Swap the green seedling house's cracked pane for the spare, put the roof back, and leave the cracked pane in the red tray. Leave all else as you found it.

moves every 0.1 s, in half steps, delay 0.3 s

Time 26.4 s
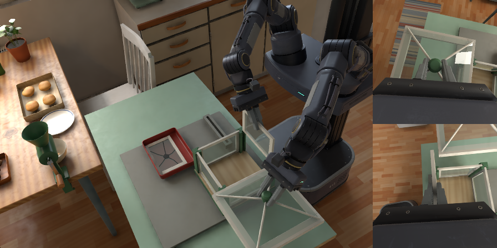C545 R536716452528580447412500453007e548657556 L531717385451580465443500582029e596662475

hold
R499498504
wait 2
R500498506
R499500504499500501500
R499504504
R500508503
R501508504
R501508504
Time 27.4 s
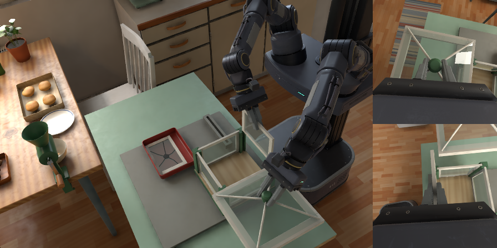C545 R536716452528580447412500453007e548657557 L532717385451580465443500582029e596662475

R501508504
R500508503
R500506503
hold
hold
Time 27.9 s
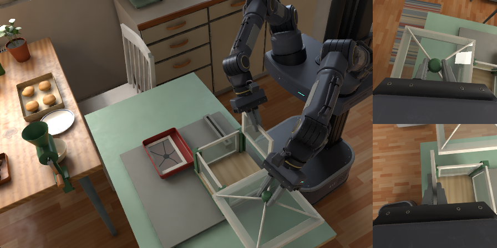C545 R536719453528580446412499453007e548657556 L532717385451580465443500582029e596662475

hold
hold
hold
R503496503
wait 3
R501510504
R501526504
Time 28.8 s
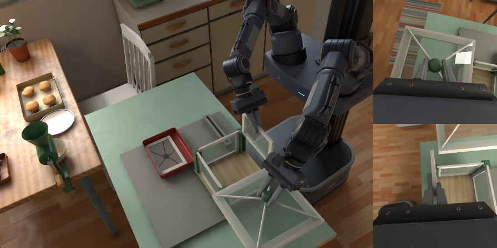C545 R536719452528580447412499453007e548658556 L532717385451580465443500582029e596662475

R500550503
R500568503
R500578503
R501580504
R501564504
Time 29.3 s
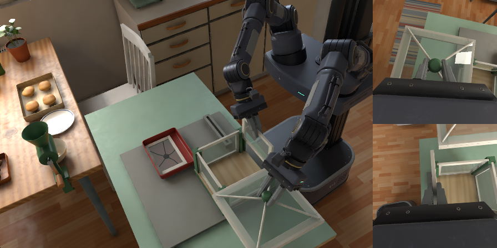C545 R536727452528580447412499453007e547659555 L532717385451580465443500582029e596662475

R500546503
R500532503
R501524504500500500528
R501512504
hold
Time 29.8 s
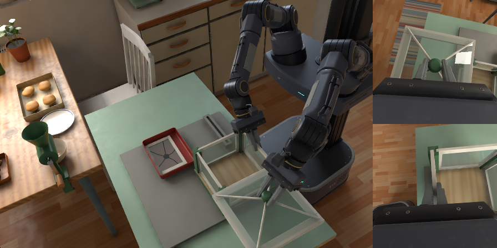C545 R536745452528580447412499453007e544665552 L532717385451580465443500582029e596662475

hold
hold
hold
hold
hold
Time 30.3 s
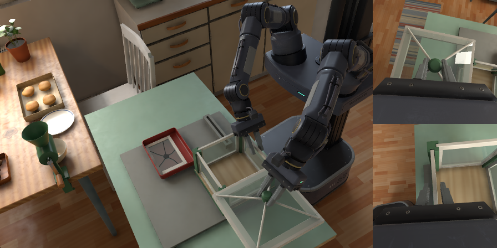C545 R536747453528580447412500453032e543667552 L532717385451580465443500582029e596662475

R497488508 L497496514
R493478516 L493496530
R486460531 L484496552
R482446547500500500503 L477496571
R480440568 L472498588500502500500
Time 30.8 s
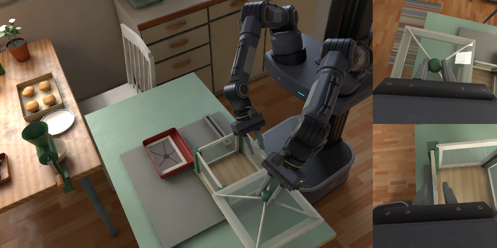C545 R536746453528580447412500453035e543667552 L531717386451580465442500582029e596661476

R481448583500500500505 L469500596
R484458595 L467502603
R488466599500500500508 L467502603
R488472602 L466500602
R490474600500500500503 L467500598
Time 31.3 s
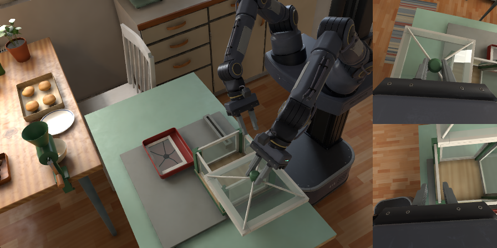C545 R531734468528580446412499453040e541654564 L524718406450579465443500582029e595651488

R490474600 L467502598
R490474600501500499503 L469504596
R491476590 L474510579
R491480582 L481518561
R494484559 L490522535
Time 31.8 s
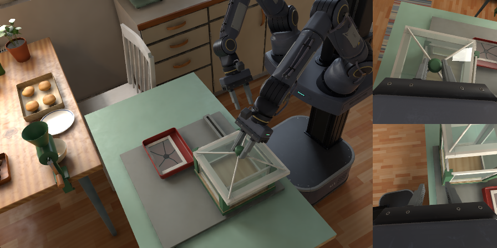C545 R528726494527579446411499454049e541641586 L515719431450580465443500582029e593643505

R499490538 L497520517
L500512506
hold
R501498501
hold
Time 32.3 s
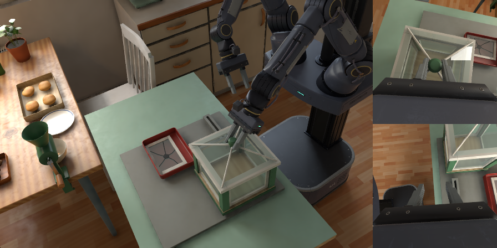C545 R526723510528580446411500454049e543636601 L512724442450580465443500582029e591643513

hold
hold
R501500499 L503496500
hold
hold
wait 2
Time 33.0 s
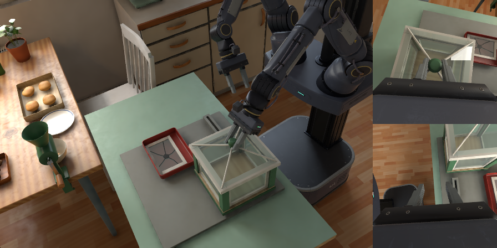C545 R526723510528580446411500454049e543636601 L511724442450580466443500582029e591643512

L503500500
L501504499
L501508501
L501508501
L503506503
L501506501
L501506501
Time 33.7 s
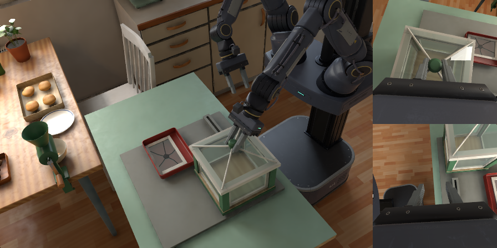C545 R526723510528580446411500454049e543636601 L511726442450580466443500582029e590643512

L503506500
hold
hold
L501502501500500500526
hold
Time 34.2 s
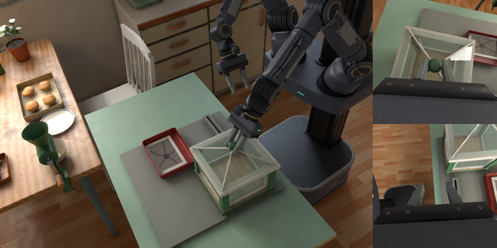C545 R526723510528580446411500454049e543636601 L511728442450580465443500582029e589644511

hold
hold
hold
hold
L506492503
L510484507
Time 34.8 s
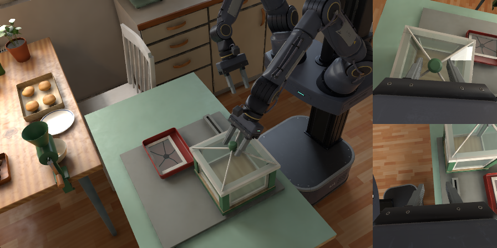C545 R526723510528580446411500454049e543636601 L511729442451580466443500582055e589644511

L521468516
L532450524e525474540
L548436523
L564434519
L582444503500500500503
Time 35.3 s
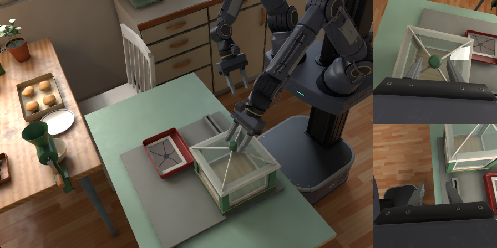C545 R526723510528580446411500454049e543636601 L514724444450580466443500582055e592642513

L593460486
L592476473500500500505
L586484470
L569488476
L547492485
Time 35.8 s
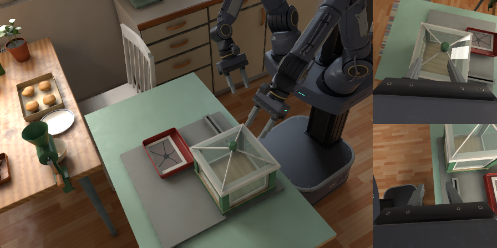C545 R526723510528580446411500454049e543636601 L533711445450579465443500582060e608632519

L527496493
hold
L504498501
hold
hold
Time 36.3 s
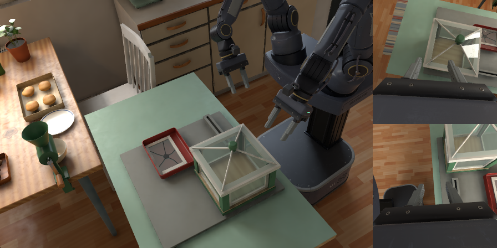C545 R526723510528580446411500454049e543636601 L546709440450579466443500582060e621629515

hold
hold
hold
hold
hold
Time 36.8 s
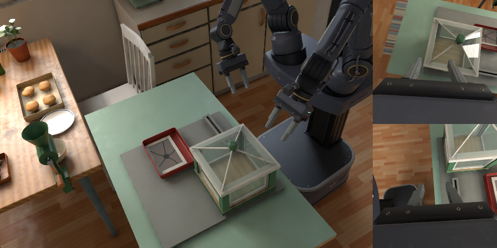C545 R526723510528580446411500454049e543636601 L547709440450579466443500582060e621629515

hold
hold
hold
hold
hold
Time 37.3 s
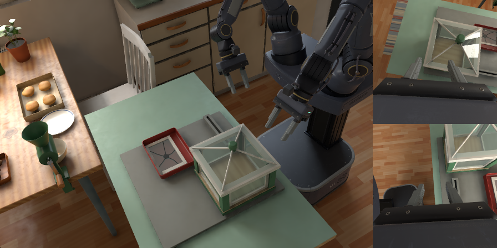C545 R526723510528580446411500454049e543636601 L547709440450579466443500582060e621629515

done
